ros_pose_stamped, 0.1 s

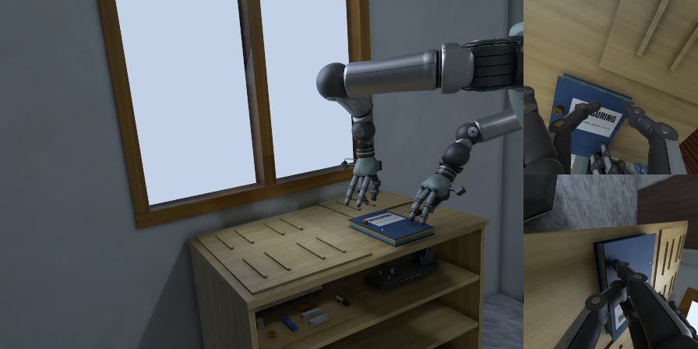R 339 272 38, -25 61 -75, -30 69 66, 0, tips 0 27 135, 23 9 155, 0 34 155, -23 9 155. L 470 392 78, -3 -5 -100, 66 -75 1, 28, tips 0 24 145, 23 -102 129, 0 -22 146, -23 -103 129. Base. Camera -843 782 495, 98 -2 -22, -4 -99 -10
right_pose: {position: {x: 0.3393, y: 0.2720, z: 0.0376}, orientation: {x: 0.189, y: -0.916, z: -0.347, w: 0.067}}
right_gripper: {position: 0.0000}
right_thumb: {thumb_x: 0.0000, thumb_y: 0.0270, thumb_z: 0.1354}
right_index: {index_x: 0.0230, index_y: 0.0093, index_z: 0.1552}
right_middle: {middle_x: 0.0000, middle_y: 0.0341, middle_z: 0.1549}
right_ring: {ring_x: -0.0230, ring_y: 0.0092, ring_z: 0.1553}
left_pose: {position: {x: 0.4702, y: 0.3920, z: 0.0779}, orientation: {x: 0.936, y: 0.351, z: -0.022, w: 0.016}}
left_gripper: {position: 0.0280}
left_thumb: {thumb_x: 0.0000, thumb_y: 0.0239, thumb_z: 0.1448}
left_index: {index_x: 0.0230, index_y: -0.1024, index_z: 0.1292}
left_middle: {middle_x: 0.0000, middle_y: -0.0218, middle_z: 0.1462}
left_ring: {ring_x: -0.0230, ring_y: -0.1025, ring_z: 0.1292}
base: {forward: 0.0000, left: 0.0000, turn_left: 0.000}

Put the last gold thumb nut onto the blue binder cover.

right_pose: {position: {x: 0.3395, y: 0.2691, z: 0.0270}, orientation: {x: 0.189, y: -0.920, z: -0.336, w: 0.067}}
right_thumb: {thumb_x: 0.0000, thumb_y: 0.0316, thumb_z: 0.1313}
right_index: {index_x: 0.0230, index_y: -0.0057, index_z: 0.1505}
right_middle: {middle_x: 0.0000, middle_y: 0.0212, middle_z: 0.1540}
right_ring: {ring_x: -0.0230, ring_y: 0.0002, ring_z: 0.1523}
left_pose: {position: {x: 0.5095, y: 0.3728, z: 0.0748}, orientation: {x: 0.842, y: 0.538, z: -0.028, w: 0.022}}
left_gripper: {position: 0.0281}
left_thumb: {thumb_x: 0.0000, thumb_y: 0.0239, thumb_z: 0.1441}
left_index: {index_x: 0.0230, index_y: -0.1026, index_z: 0.1290}
left_ring: {ring_x: -0.0230, ring_y: -0.1015, ring_z: 0.1297}
base: {forward: 0.0000, left: 0.0000, turn_left: -0.001}
